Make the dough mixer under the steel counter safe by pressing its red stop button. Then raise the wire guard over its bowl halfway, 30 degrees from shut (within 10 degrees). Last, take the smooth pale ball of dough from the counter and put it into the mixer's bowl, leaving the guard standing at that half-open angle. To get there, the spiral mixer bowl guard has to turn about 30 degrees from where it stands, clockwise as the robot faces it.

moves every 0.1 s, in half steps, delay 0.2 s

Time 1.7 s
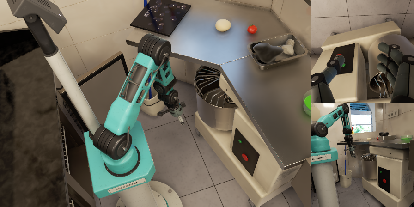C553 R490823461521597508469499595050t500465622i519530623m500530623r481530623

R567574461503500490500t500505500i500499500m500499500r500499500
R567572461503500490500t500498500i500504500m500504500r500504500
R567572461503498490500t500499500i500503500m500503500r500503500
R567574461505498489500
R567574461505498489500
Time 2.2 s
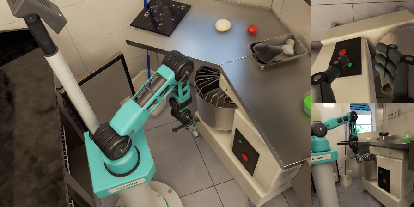C553 R509843451530595511468499595044t500470622i519529623m500529623r481529623

R565574461503498490500
R565574461503500490500
R567574459503500490500
R567574461503498488500
R567574461503498488500
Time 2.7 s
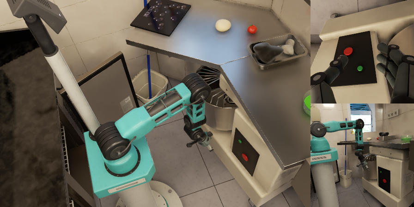C553 R527863441538591514467499594045t500469621i519530623m500530623r481530623

R565574461503500490500
R567572461503500490500
R566572463503498490500
R566570465503498490500
R563566473503498490500
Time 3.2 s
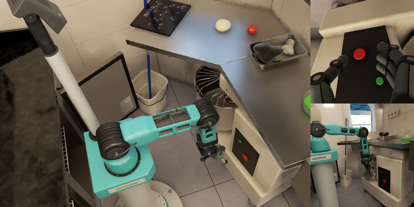C553 R545882431547587517466500594045t500469621i519530623m500530623r481530623

R565564479503500492500
R564556489503500494500
R563550499503500494500
R556538506
R545528511
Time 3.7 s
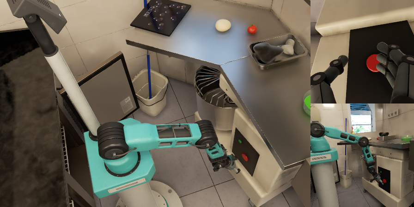C553 R562898426552583519465500594045t500469621i519530623m500530623r481530623

R529514511
R511506505
hold
hold
hold
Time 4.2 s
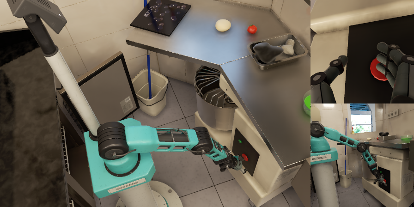C553 R569902428552583519465500594045t500469621i519530623m500530623r481530623

R502500502
R508500505
R509500505
R509500505
R511500505
R511500505
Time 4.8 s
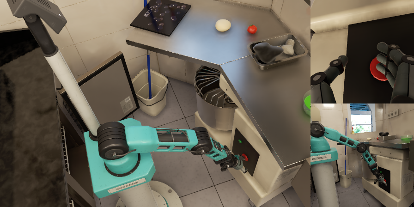C553 R570902429552583519465500594045t500469621i519530623m500530623r481530623

R511500505
R511500505
R513498506
R500498498
Rr500502502
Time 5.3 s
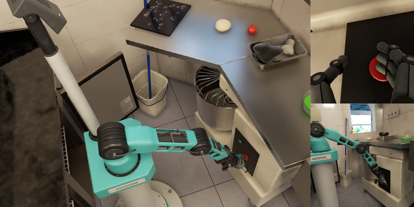C553 R572902430552583520465500594045t500469621i519530623m500530623r481528622

hold
hold
hold
hold
R481494490r500502501
R460486483
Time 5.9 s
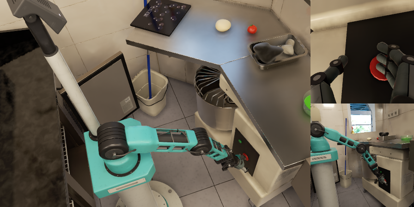C553 R571902430552583519465500594045t500469621i519530623m500530623r481529623

R439476489504502500500
R429468506508506499500r500499499
R430460534514508500500
R435456561518510500500
R440454574520512498500
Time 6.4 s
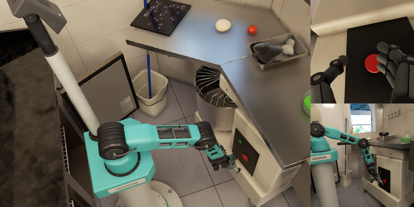C553 R555894432554581523469493595045t500469621i519530623m500530623r481530623

R441454576520514498500
R443454578520514498500
R443456578520512498500
R441456578522512498500
R443454578522514498500
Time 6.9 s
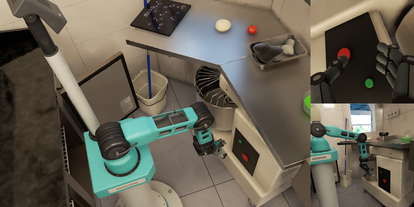C553 R539882453558575532481475595045t500469621i519530623m500530623r481530623

R443454578520514498500
R445454580520514498500
R447456579522516498500
R449454581524516499500
R451454583524518501500
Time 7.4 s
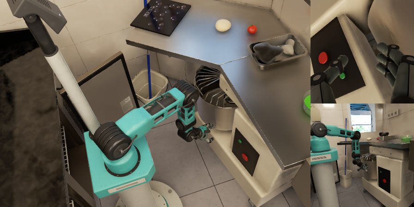C553 R525870472562568538491458590046t500469621i519530623m500530623r481530623

R452456585524518503500
R452454587524518503500
R454456585526520503500
R456458588526520503500
R460458590528520505500
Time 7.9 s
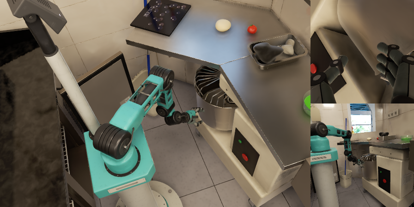C553 R512858494567561542505439579046t500469621i519530623m500530623r481530623

R464458591527522507500
R464460591527522509500
R468460591529520509500
R470462587529520509500
R472462587529522509500
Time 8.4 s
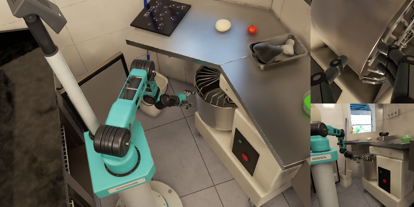C553 R501846520571555544525421556046t500469621i519530623m500530623r481530623

R474464588529522509500
R485466585527520511500
R497470580525518511500
R524480559519514506500
R546494535512508503500
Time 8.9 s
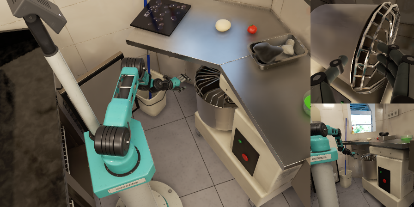C553 R497838541574551544541414532046t500469621i519530623m500530623r481530623

R553500514
R544504503502500500500
R524504499
hold
R500500500
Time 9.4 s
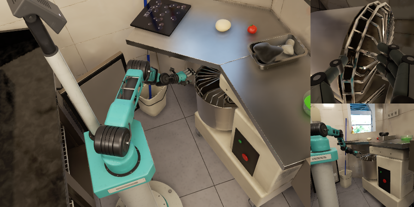C553 R507837545575550544543413525046t500469621i519530623m500530623r481530623

hold
R502500500
R512504503
R521508506
R526508503
R524506501
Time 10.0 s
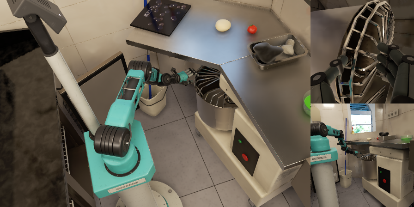C553 R510838546575550544543413525046t500469621i519530623m500530623r481530623

R524506499
R522508498
R514504500
Rt500497501
hold
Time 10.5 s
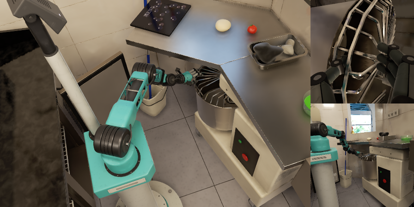C553 R515839546575550544543413525044t500471621i519530623m500530623r481530623

Rt500496501
R502500498502500500500
R504492496508500505500
R505482494513500508500
R507470491519500508500
R507462489521500510500
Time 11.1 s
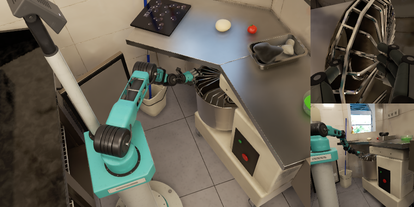C553 R515837545573550547546414520051t500464622i519530623m500530623r481530623

R511456487523500511500t500506499
R512454483525500513500t500511499
R514454481525500513500t500514499
R515456477523500513500t500517499
R515460475523500513500t500518498
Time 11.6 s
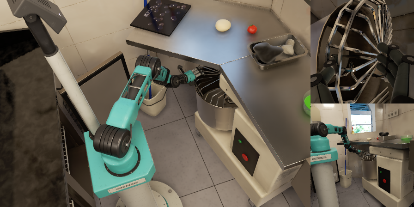C553 R517829542568547556555417503057t500458622i519530623m500530623r481530623

R517464474523500511500t500519498
R517468478519500508500t500520497
R514476481513500508500t500519497
R511484489t500519497
R507490495
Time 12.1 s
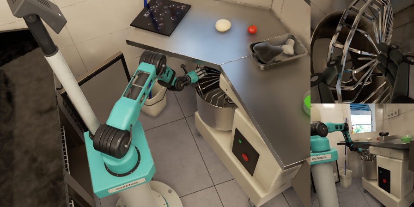C553 R519822537564543564563423488049t500466621i519530623m500530623r481530623

R496490500498498498500t500516498
R484488500496498496500
R474488501494500495500
R468486500494500497500
R462484496t500509498
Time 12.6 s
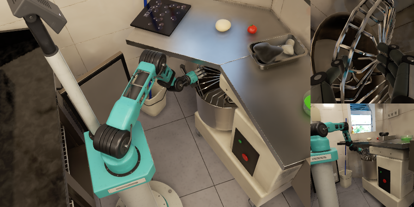C553 R517821537564543564562422489042t500473621i519530623m500530623r481530623

R457486491t500505499
R459490489t500493501
R469492493t500489502
R482496496t500489502
Rt500492501
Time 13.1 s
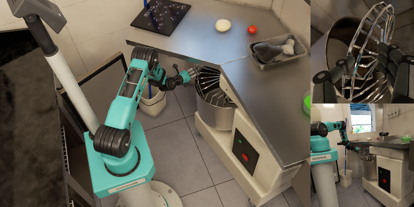C553 R506818535564543563562422491040t500475621i519530623m500530623r481530623

hold
hold
R496490485506498505500t500498500i500501500m500501500r500501500
R489478469511498511500t500495500i500505500m500505500r500505500
R485464456518498518500t500491500i500508500m500508500r500508500
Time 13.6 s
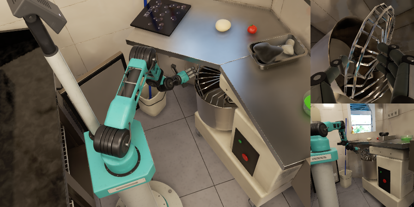C553 R506817534563543564563423490045t500469622i519530623m500530623r481530623

R483452454522498523500t500489500i500511500m500511500r500511500
R491436457525498527500t500487500i500512500m500512500r500512500
R496422465525502527500t500487500i500512500m500512500r500512500
R504408478525506527500t500487500i500512500m500512500r500512500
R511400491523508527500t500486500i500512500m500512500r500512500
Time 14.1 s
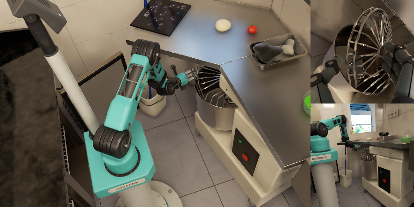C553 R503803523554542573577441477072t500457622i519543623m500543623r481543623

R518396498523510527500t500489500i500512500m500512500r500512500
R523396507523512527500t500487500
R536406522523512525500t500491500i500508500m500508500r500508500
R550420542522510521500i500505500m500505500r500505500
R560446561518508516500t500497500
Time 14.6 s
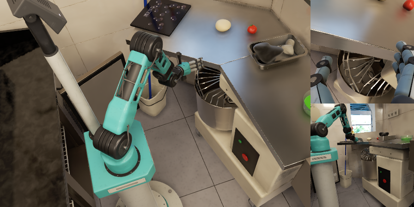C553 R508776523552538576585467459105t500439622i519559623m500559623r481559623

R566472574515506510500
R569494582509504505500t500499500
R571504584508504503500
R569508584508504503500
R569510584508504503500
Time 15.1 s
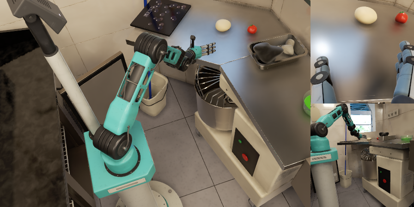C553 R525769543553534578585481451106t500436622i519563623m500563623r481563623

R565510582508504501500
R562510577508504501500
R548508560
R534506540504502500500
R518502520
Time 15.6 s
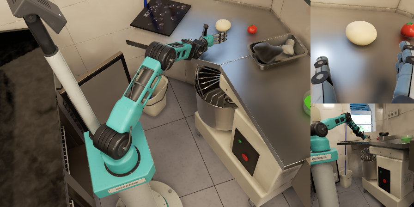C553 R541771563554530578584486448106t500436622i519563623m500563623r481563623

R507502507
hold
hold
R506508519t500502500i500498500m500498500r500498500
R514514538t500505500i500495500m500495500r500495500
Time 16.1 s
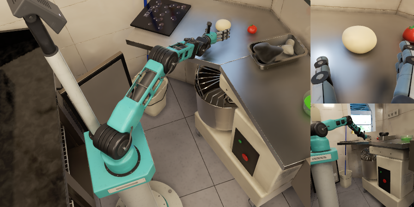C553 R544771566555529579584486447106t500436622i519563623m500563623r481563623

R519518544
R524512541500498500500t500503499
R522508537t500506502i500497501m500497501r500497501
R519504528t500499500i500499500m500499500r500499500
R510502515t500502500i500498500m500498500r500499500
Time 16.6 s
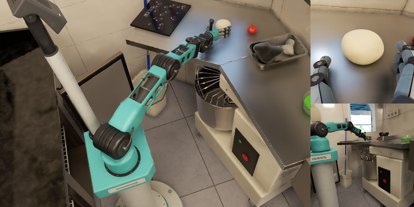C553 R549774576554530579584486448101t500441622i519557623m500557623r481557623

Rt500509502i500495501m500495501r500496501
Rt500499499i500501500m500501500r500501500
hold
Rt500497498i500501499m500501499r500501499
Rt500502499i500496499m500496499r500496499
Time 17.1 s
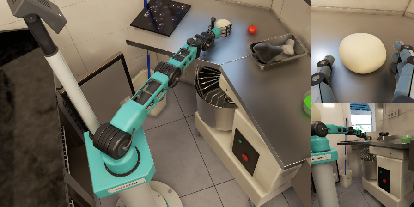C553 R550775578554530579584486448097t500444623i519556624m500556624r481556624

Rt500507499i500492499m500492499r500492499
Rt500510500i500490500m500490500r500490500
Rt500510500i500489500m500489500r500489500
Rt500508500i500488500m500488500r500489500
Rt500506500i500488500m500488500r500489500
Rt500506500i500488500m500488500r500488500
